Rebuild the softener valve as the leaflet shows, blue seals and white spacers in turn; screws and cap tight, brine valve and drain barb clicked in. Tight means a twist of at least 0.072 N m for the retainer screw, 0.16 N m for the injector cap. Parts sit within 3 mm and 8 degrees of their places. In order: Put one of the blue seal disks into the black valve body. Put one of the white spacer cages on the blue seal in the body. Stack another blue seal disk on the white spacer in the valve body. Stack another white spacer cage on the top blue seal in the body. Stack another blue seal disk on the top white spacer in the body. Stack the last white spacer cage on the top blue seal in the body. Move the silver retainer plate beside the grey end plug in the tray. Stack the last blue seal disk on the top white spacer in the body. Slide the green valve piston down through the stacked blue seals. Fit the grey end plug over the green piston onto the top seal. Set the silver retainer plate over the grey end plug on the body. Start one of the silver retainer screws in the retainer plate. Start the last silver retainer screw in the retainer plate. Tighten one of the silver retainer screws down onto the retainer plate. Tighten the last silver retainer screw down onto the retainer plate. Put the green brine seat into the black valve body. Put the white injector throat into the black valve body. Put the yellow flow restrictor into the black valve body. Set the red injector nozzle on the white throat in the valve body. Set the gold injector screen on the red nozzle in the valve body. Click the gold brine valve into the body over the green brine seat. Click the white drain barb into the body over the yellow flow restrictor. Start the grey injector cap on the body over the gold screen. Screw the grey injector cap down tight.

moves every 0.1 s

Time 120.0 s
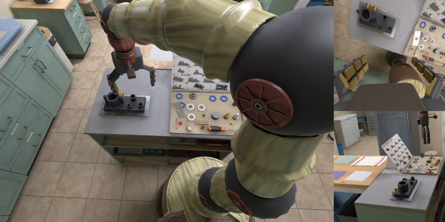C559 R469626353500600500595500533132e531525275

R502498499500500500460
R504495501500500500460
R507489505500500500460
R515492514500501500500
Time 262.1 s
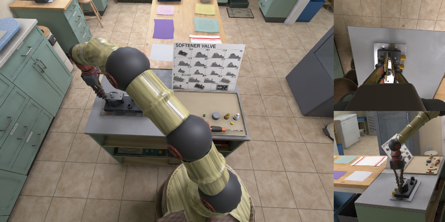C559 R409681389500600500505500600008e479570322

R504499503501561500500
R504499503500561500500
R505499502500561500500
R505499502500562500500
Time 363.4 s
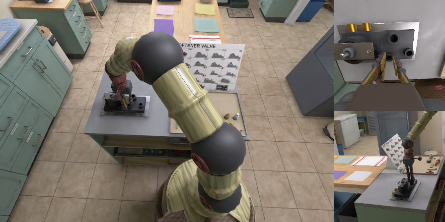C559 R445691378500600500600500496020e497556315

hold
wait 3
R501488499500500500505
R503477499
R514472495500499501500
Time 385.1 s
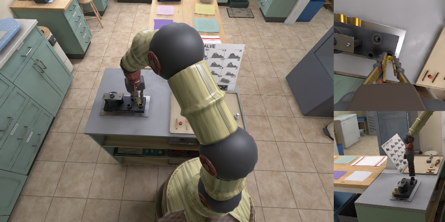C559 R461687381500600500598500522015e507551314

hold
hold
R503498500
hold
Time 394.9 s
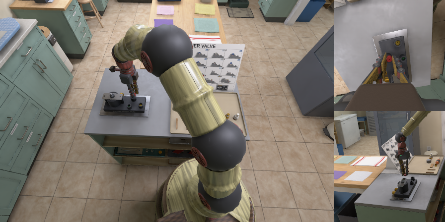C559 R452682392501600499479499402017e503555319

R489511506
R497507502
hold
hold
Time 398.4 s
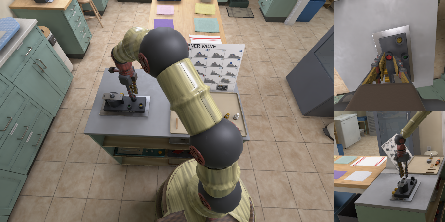C559 R451685393500600500479500402025e501557321

R539481482500497500500
R553487477500494500500
R560491474500491500500
R564496472499489500500
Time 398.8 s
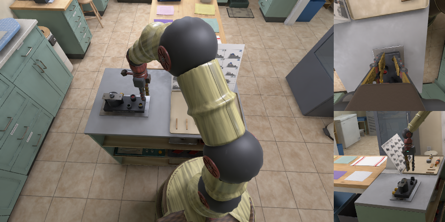C559 R472680383500600501489501401029e512548312

R563498473499488500500
R563500473500487499500
R563501472500487499500
R564503471499486499500
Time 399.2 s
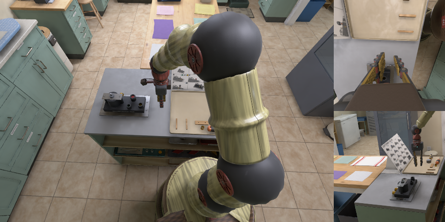C559 R497680373499600501506501400029e524541303

R564505472499486499500
R564507473500486499500
R563508473500487499500
R563510472500487499500
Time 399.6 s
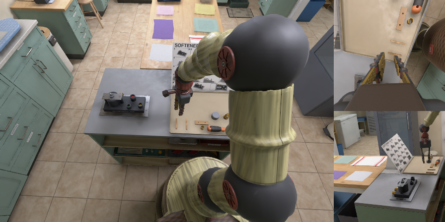C559 R518683364499600501523501403029e534537295

R563512473499488499500
R561515474499490499500
R557518476500492498500
R547520479500495498500
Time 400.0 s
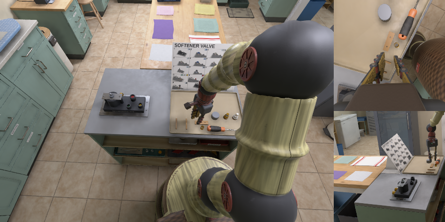C559 R544691353499600501538501407029e542537291

R536521483
R523519490500499499500
R513516494
R505509498
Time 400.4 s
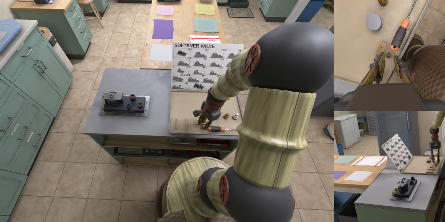C559 R552698349499600500539500408029e546540295

hold
R500499499
hold
hold
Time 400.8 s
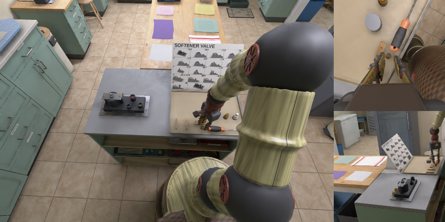C559 R553699349500600500539500408029e546540296

hold
hold
R499499499
hold
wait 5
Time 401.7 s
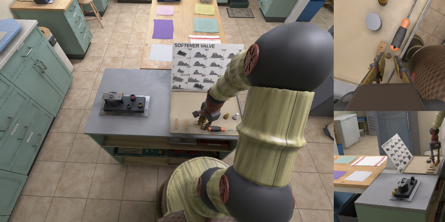C559 R553699349500600500539500408029e546540296

R500506501
R500512502
R500514501
R500510500
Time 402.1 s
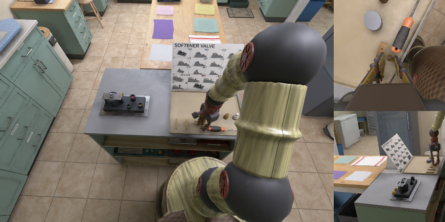C559 R552703350500600500539500408029e546543300

R500505498
hold
hold
hold
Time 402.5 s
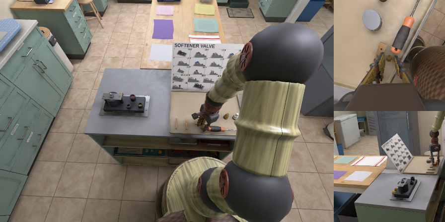C559 R552704349500600500539500408029e547543301

hold
R500499499500500500486
hold
hold
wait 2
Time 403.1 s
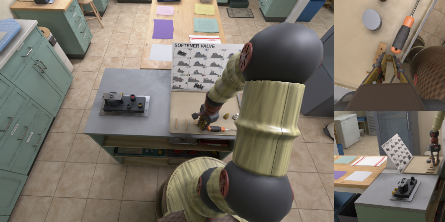C559 R552705349500600500539500408018e547543301

hold
hold
hold
R500487500
R497475501
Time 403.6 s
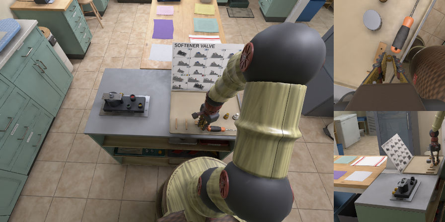C559 R552702349500600500539500408017e546543300

R486466506
R472466511
R456469519
R446473524
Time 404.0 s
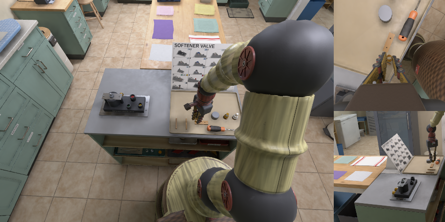C558 R542691354500600501539500408017e542538293

R440478526
R438482527
R437485527
R437487526500500501500
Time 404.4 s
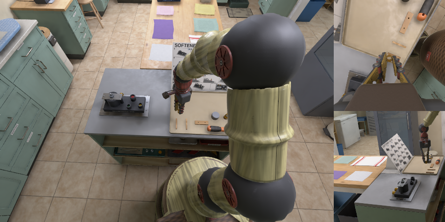C559 R515682366501600500539500408017e534537295

R437489526
R437491527
R437493527
R437494527
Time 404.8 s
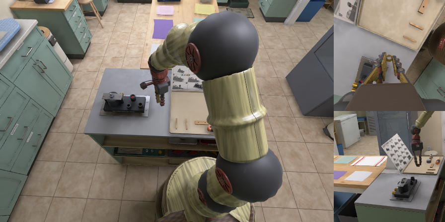C559 R490679376501600500539499408017e523541304

R437496527
R437497528
R439500527
R441503525
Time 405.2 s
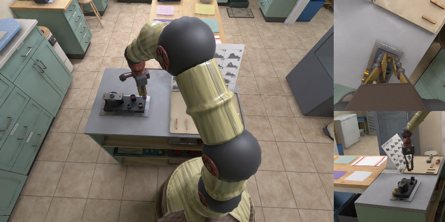C559 R465679387501600500539499408017e511548313

R449506521
R459509517
R474510512
R486511507
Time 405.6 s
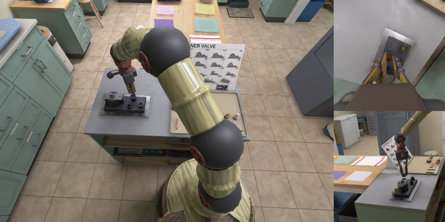C559 R451683393501600500539499408017e502556320

R495507502
hold
hold
hold
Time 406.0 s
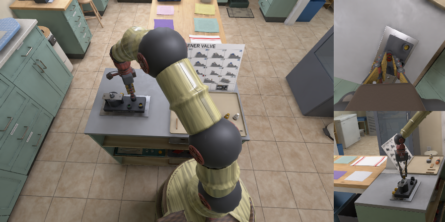C559 R449684393500600500539500408017e500558321

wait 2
R501498500
R502498500
hold
R502498499
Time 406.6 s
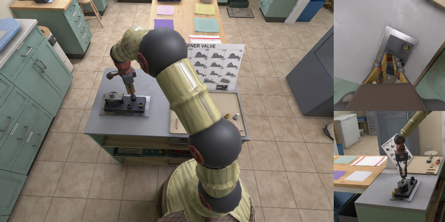C559 R449684394500600500539500408017e500558321

hold
hold
R501502499
R501506499
R501508499
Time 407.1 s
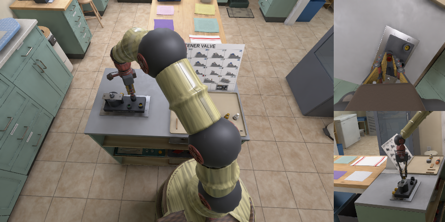C559 R449686394500600500539500408017e500558322

R501506499
R501503499
hold
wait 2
R502498499500500500507
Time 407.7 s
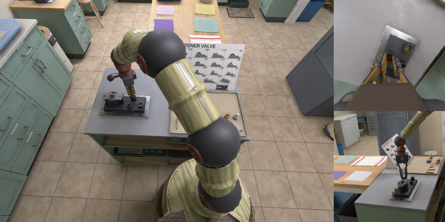C559 R449688394500600500539500408017e499559322

hold
hold
hold
hold
hold
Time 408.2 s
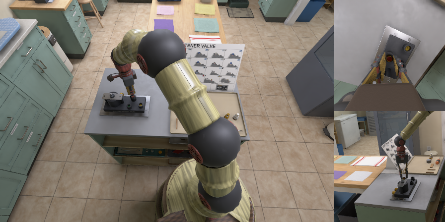C559 R449688393500600500539500408024e499559322

hold
hold
R501488499
R503479499
R513474497
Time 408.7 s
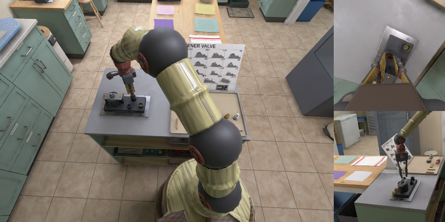C559 R450684393500600500539500408024e500558321

R527479494500498500500
R544483491500495500500
R557487489500491500500
R564491488500488500500
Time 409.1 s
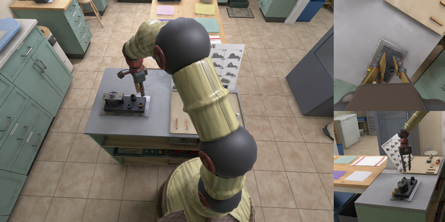C559 R468677390500600501547501412024e510550316

R565493487500486500500
R565496487499485499500
R565496487499483499500
R566498487499482499500
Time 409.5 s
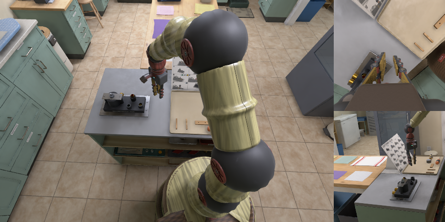C559 R493676385499600500565501424024e522543309

R566499487500481499500
R566500487500480499500
R566501487500479499500
R566502487500480499500
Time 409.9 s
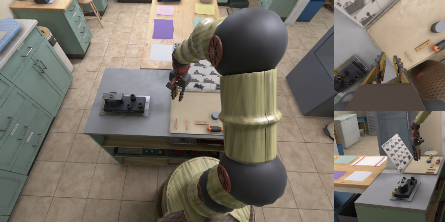C559 R516677381499600500581501441024e533539303

R566503487500480499500
R566503487500480499500
R566504487500480499500
R565505487500482499500
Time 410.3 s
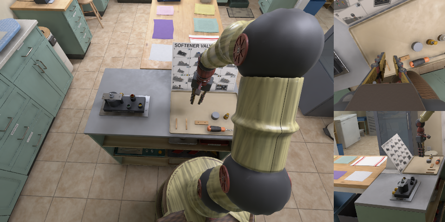C559 R545679376499600500595502469024e542538300

R565507487500483499500
R565508488500484498500
R564510487500485498500
R561512487500488498500
